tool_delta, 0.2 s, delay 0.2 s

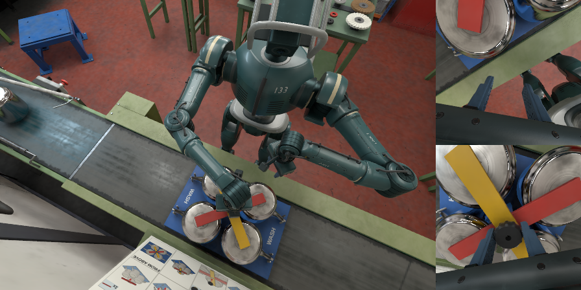R 55 781 134, 0 100 0, 100 0 4, 43. L 219 769 279, -1 100 0, -34 0 94, 50. Base. Camera 965, 1 90 44, 100 -1 0

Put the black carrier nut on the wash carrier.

R500500503500500614491 L500500500 B500500500
